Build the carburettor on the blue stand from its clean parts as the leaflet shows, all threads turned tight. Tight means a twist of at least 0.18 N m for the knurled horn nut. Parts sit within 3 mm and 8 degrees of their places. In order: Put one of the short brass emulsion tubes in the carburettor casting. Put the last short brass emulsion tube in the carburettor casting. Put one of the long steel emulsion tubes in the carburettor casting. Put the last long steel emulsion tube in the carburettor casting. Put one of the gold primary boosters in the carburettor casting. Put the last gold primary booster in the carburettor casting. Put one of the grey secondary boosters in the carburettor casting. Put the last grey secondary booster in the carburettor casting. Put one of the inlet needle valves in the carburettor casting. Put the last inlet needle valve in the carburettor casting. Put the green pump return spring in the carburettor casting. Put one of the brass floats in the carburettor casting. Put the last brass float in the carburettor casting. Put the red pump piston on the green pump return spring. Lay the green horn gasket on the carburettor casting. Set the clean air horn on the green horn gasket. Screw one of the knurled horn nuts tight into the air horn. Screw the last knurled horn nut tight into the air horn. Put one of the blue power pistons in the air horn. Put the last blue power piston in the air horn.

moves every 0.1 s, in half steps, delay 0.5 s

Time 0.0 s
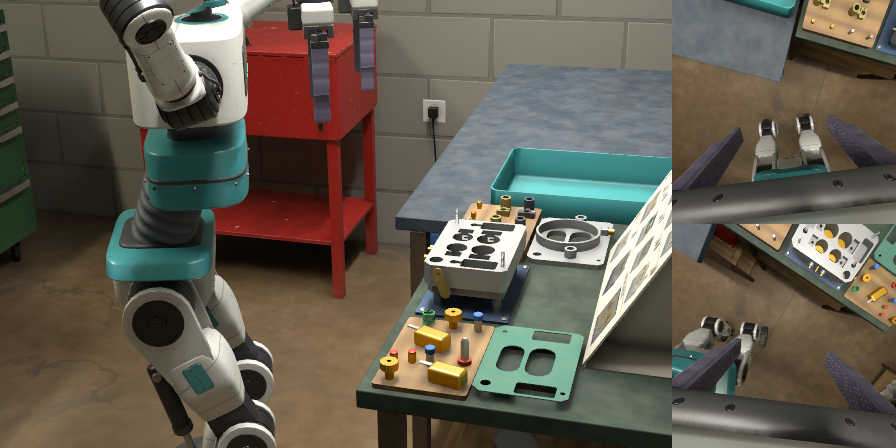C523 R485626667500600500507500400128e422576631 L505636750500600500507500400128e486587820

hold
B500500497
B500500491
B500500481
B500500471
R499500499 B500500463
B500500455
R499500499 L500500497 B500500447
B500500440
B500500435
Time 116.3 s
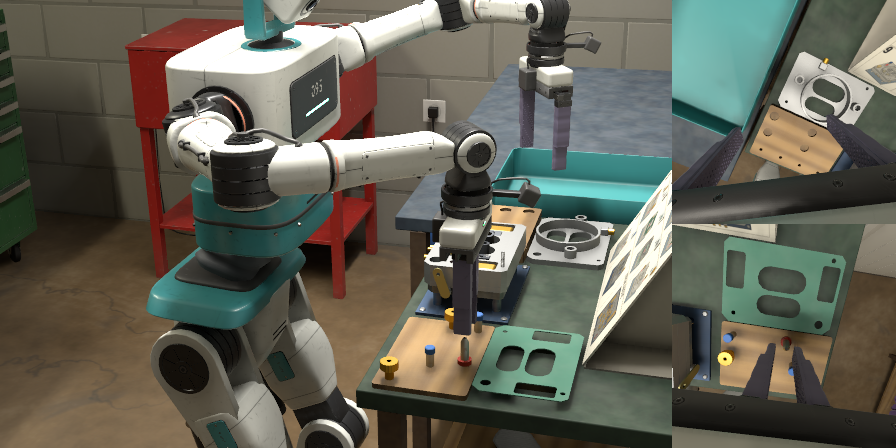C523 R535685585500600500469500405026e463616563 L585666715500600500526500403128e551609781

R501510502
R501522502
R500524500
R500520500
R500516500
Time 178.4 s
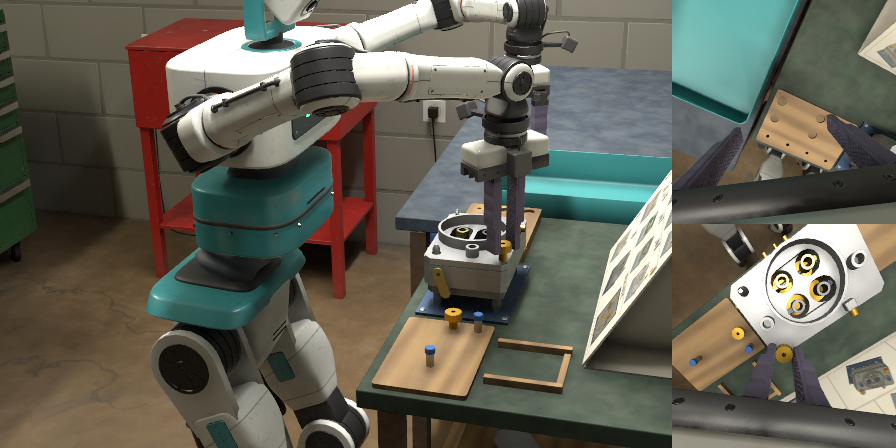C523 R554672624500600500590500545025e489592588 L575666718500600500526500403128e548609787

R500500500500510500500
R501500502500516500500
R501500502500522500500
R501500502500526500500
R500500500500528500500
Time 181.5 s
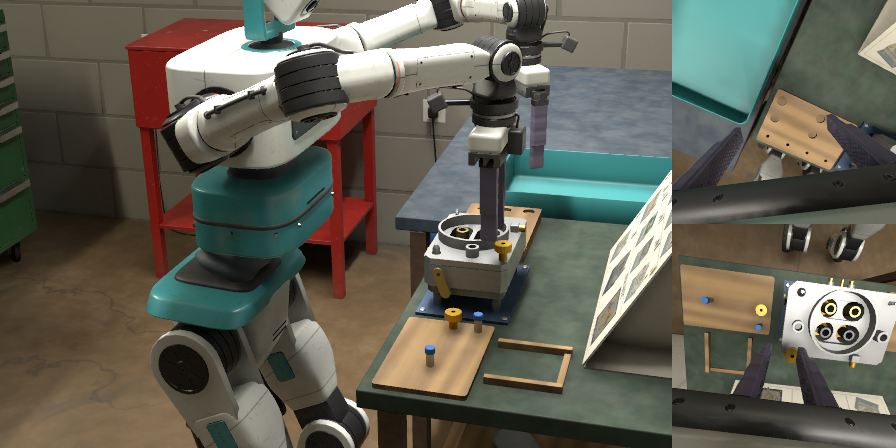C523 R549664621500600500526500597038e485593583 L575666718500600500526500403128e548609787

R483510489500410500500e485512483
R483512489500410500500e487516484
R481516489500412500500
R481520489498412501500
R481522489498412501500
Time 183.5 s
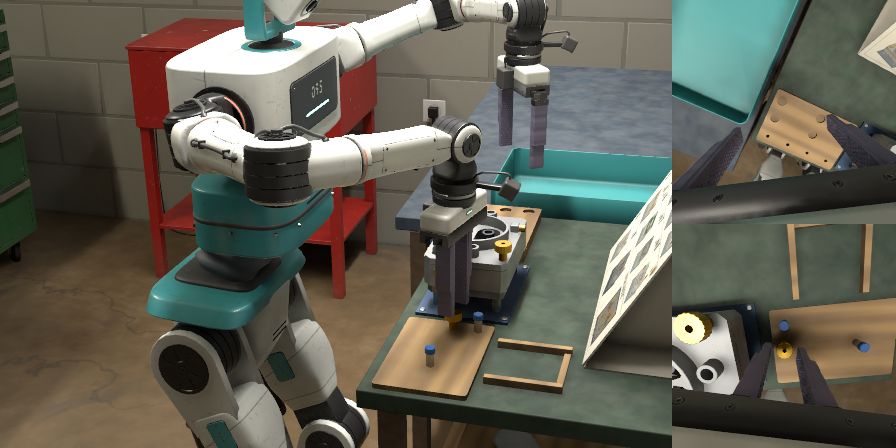C523 R534690612500600501446501416038e473616568 L575666718500600500526500403128e548609787

R499518498
R500516500
hold
hold
R500500500499500498462
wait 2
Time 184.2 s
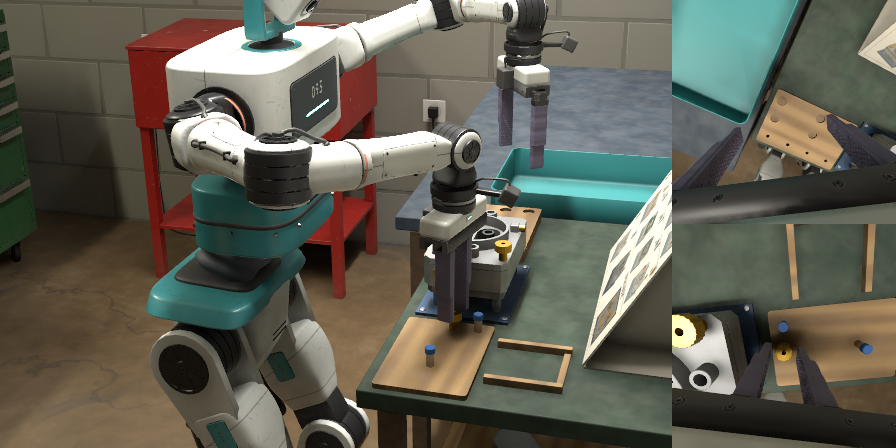C523 R534693612500600501446500416038e474617567 L575666718500600500526500403128e548609787

hold
hold
hold
R500498500
R500484500
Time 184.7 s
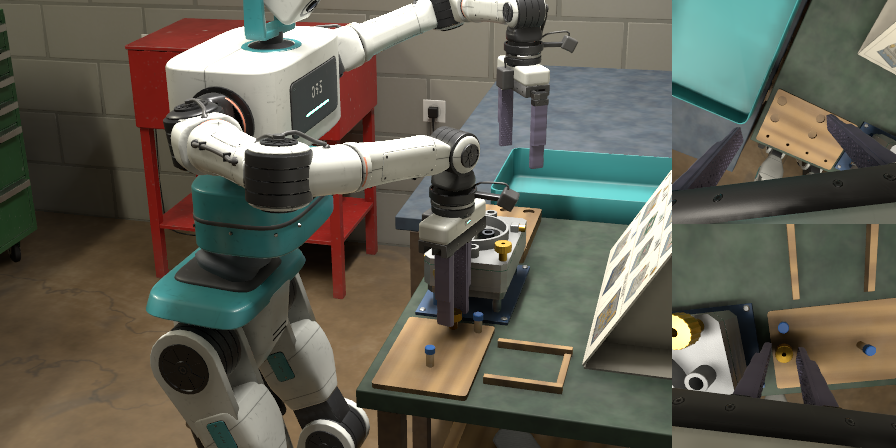C523 R534694612500600500445501416030e473618567 L575666718500600500526500403128e548609787

R500466500500498500500
R502440504500494500500e501466506
R502416508501490502500e502460508
R503408523499482503500e512460514
R506412542498476501500
R508424559500470500500
R507440571500466500500
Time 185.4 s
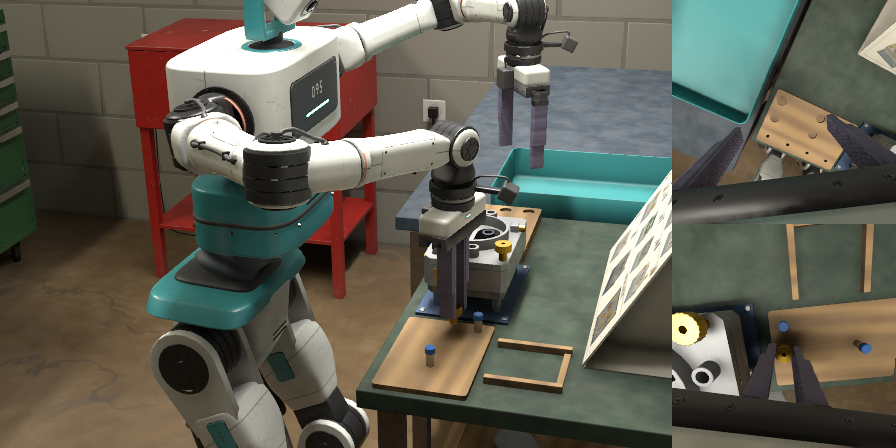C523 R534690612501600500446501416024e473616567 L575666718500600500526500403128e548609787

R508456577500466500500
R510470580500466500500
R511480582502466499500e544480547
R511488582502466499500
R509494583500466500500
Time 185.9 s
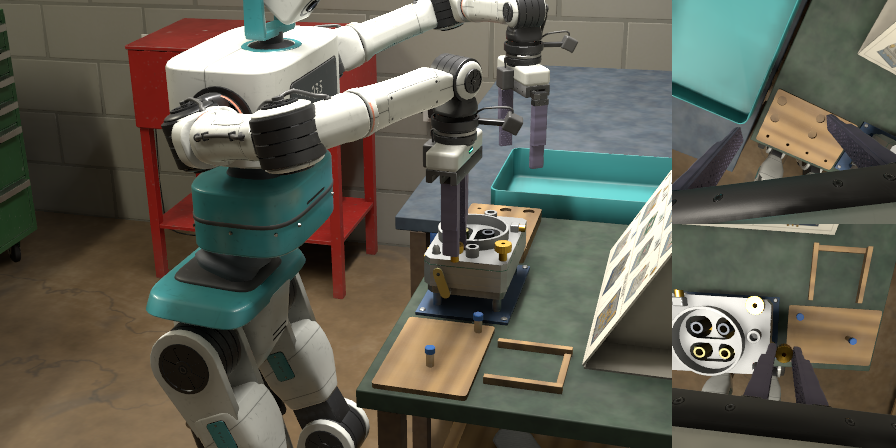C523 R535667621500600500463500407024e478605572 L575666718500600500526500403128e548609787

R508502581500466500500
R509510579502466499500
R510514576502466499500
R508522568500466500500
R508528559500468500500
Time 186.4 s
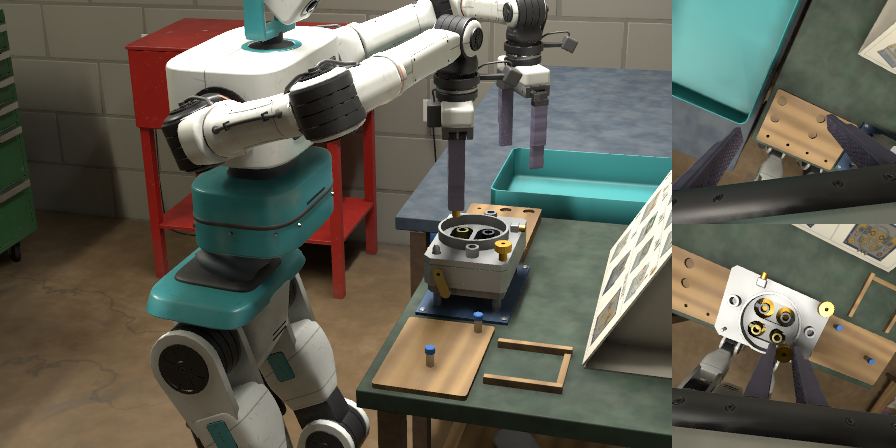C523 R538659643500600500496500400024e491600585 L575666718500600500526500403128e548609787

R506528538502476499500e517512525
R501524515502484499500e506506508
R500512504
hold
R500500500
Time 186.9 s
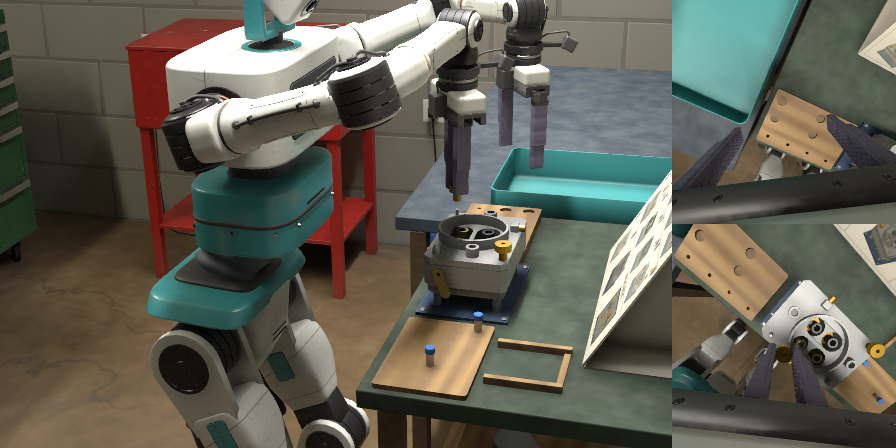C523 R540662665499600499529500404024e503601600 L575666718500600500526500403128e548609787

hold
hold
hold
R501500497
R501502497
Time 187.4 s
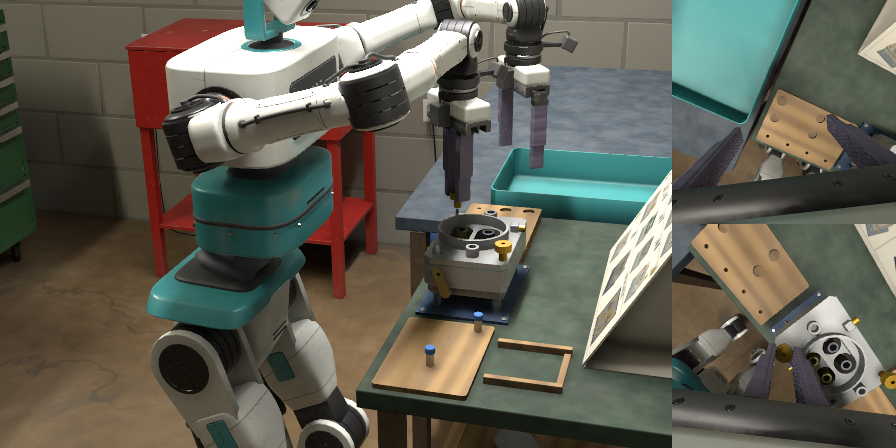C523 R541667670500600500541500409024e506603604 L575666718500600500526500403128e548609787

R500504500
R500504500
R500506500
R500510500
R500512500
R500512500
R500510500
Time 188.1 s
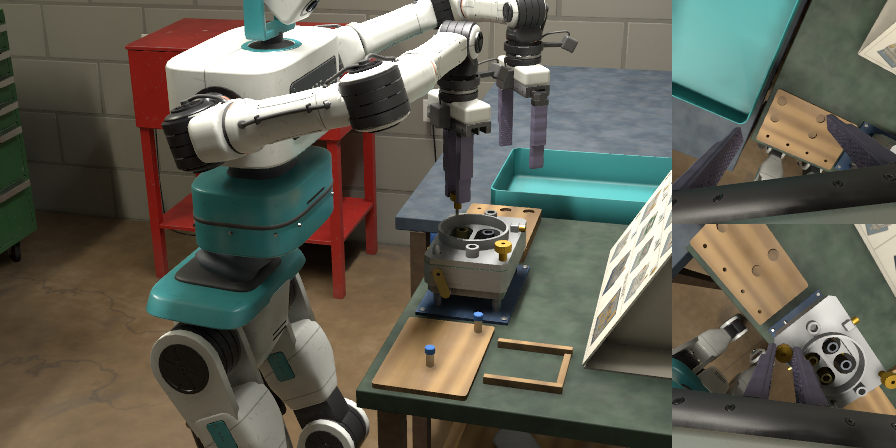C523 R541668670500600500541500409024e506603603 L575666718500600500526500403128e548609787

R500506500
hold
R500500500
hold
hold
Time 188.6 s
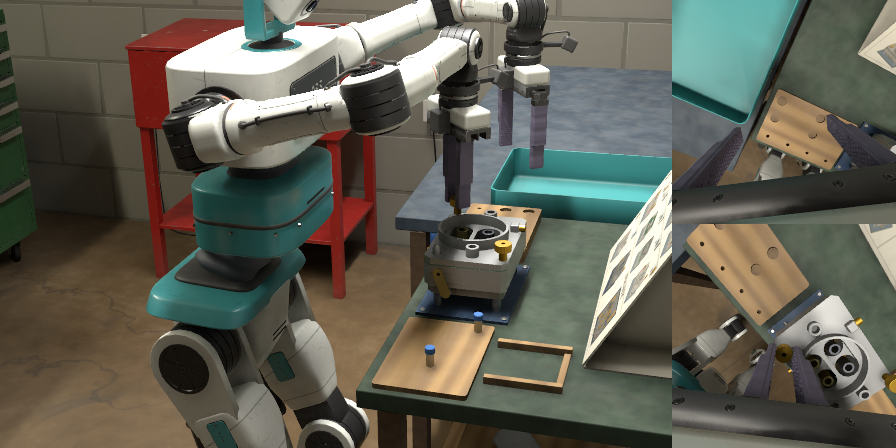C523 R541670670500600500541500409024e506605603 L575666718500600500526500403128e548609787

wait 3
R502500499500544500500
R502500499500590500500
R502500499500606500500
R502500499500606500500e495480503
R502500499500606500500
R502500499500606500500
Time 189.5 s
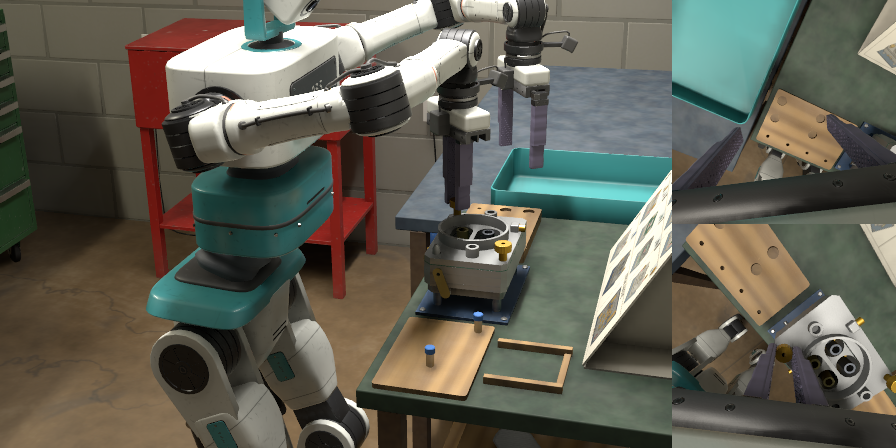C523 R541671670500600500537500407024e506605603 L575666718500600500526500403128e548609787

R502500499500606500500e492474506
R502500499500606500500
R502500499500606500500
R502500499500606500500
R502500499500606500500e490470512
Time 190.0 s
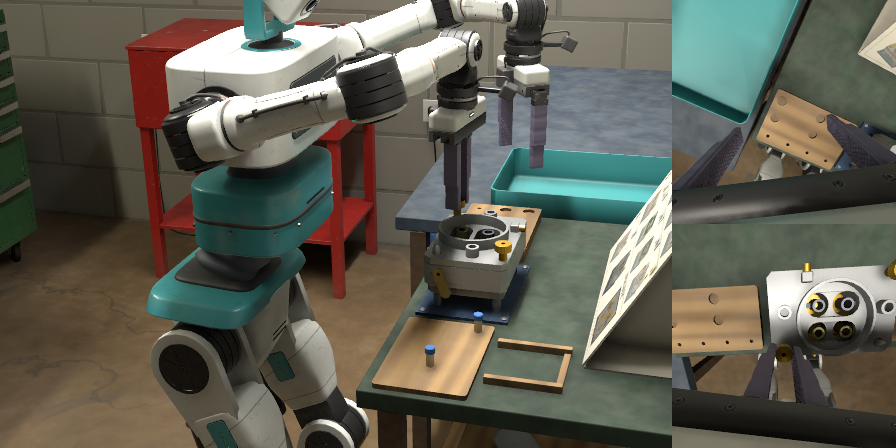C523 R541671670500600500441500419024e505600604 L575666718500600500526500403128e548609787

R502500499500606500500
R502500499500606500500
R502500499500606500500
R500500500500606500500
R500500500500606500500e488468520
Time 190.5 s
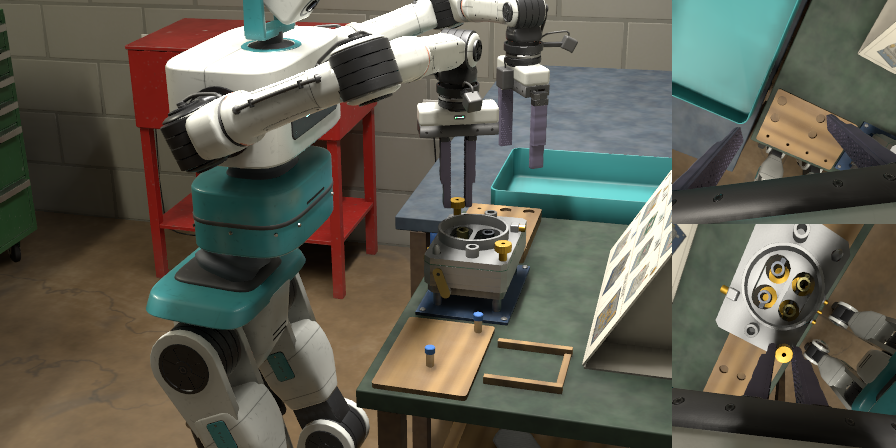C523 R541671670500600501400500507024e503594605 L575666718500600500526500403128e548609787

R500500500500604500500
R500500500500604500500
R500498500500606500500
R500498500500606500500
R500498500500606500500e483466529
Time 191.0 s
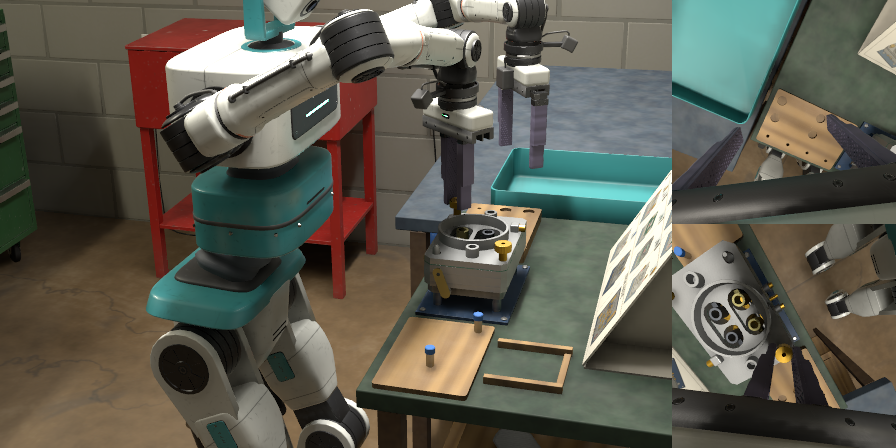C523 R541671670501600500454500589024e500587609 L575666718500600500526500403128e548609787

R500498500500606500500
R500498500500604500500
R500498500500604500500
R500498500500606500500
R500498500498600501510
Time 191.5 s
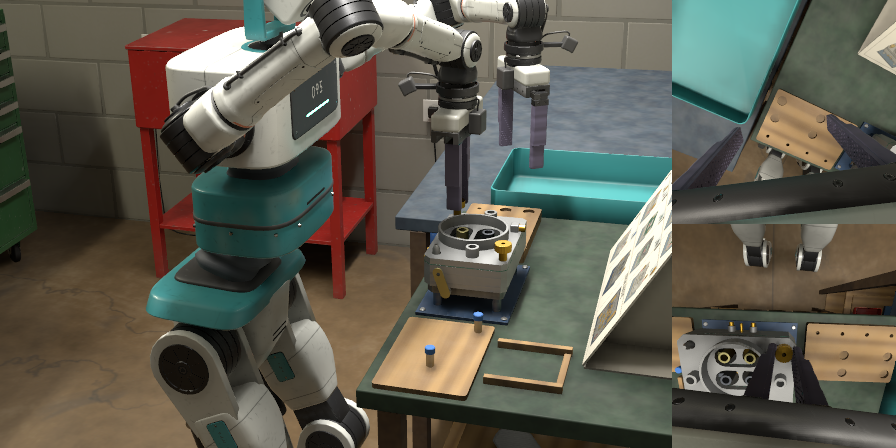C523 R541671670500600500551500586024e497579614 L575666718500600500526500403128e548609787

R500498500498560501508
R500498500500520500500
hold
hold
hold
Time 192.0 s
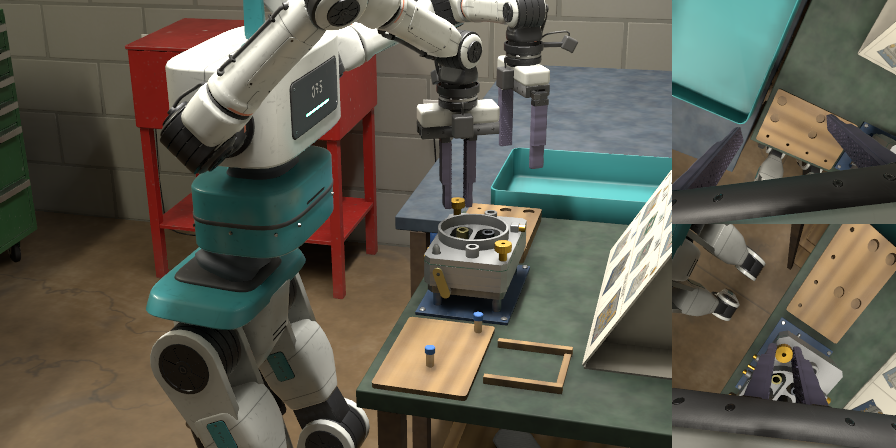C523 R541671670500600500600500503024e492570623 L575666718500600500526500403128e548609787

R500502500500492500500
R500502500500454500500
R499500498500412500500
R500500500500396500500
R500500500500394500500e517526471
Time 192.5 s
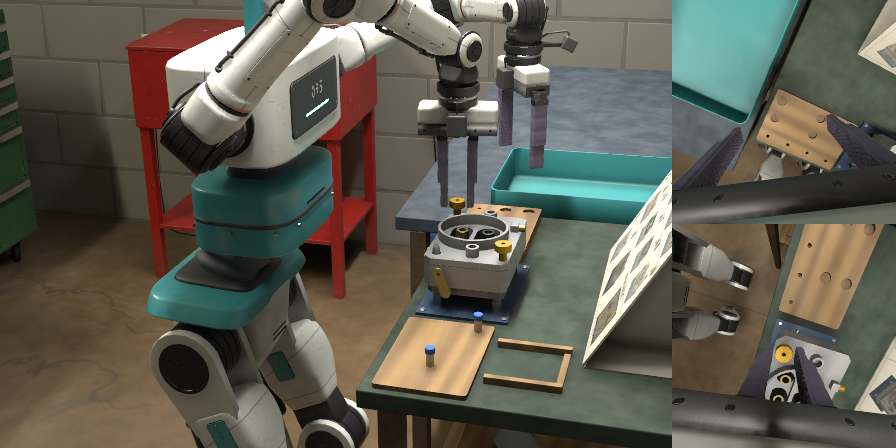C523 R541671670500600500599500485032e491569626 L575666718500600500526500403128e548609787

R500500500500394500500
R500500500500394500500
R500500500500392500500
R500500500500392500500
R500502500500394500500
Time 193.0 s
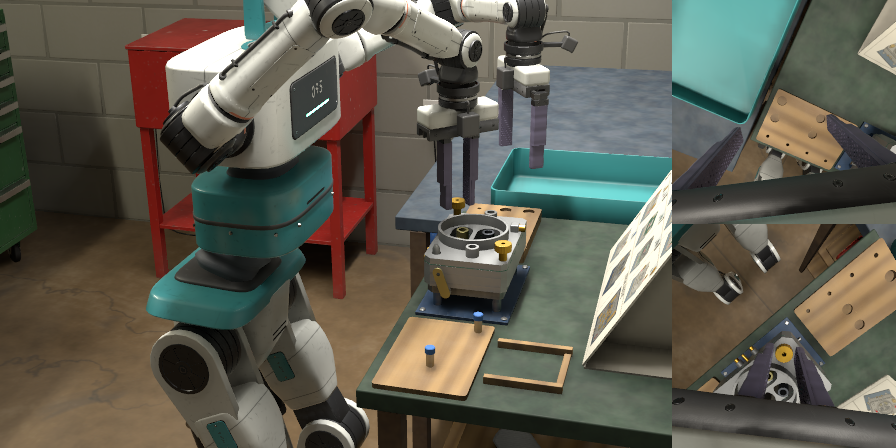C523 R541671670500600500588500548032e494573620 L575666718500600500526500403128e548609787

R500502500500394500500e511526483
R500500500500394500500
R500500500500394500500
R500500500500392500500
R500500500500392500500e509524487
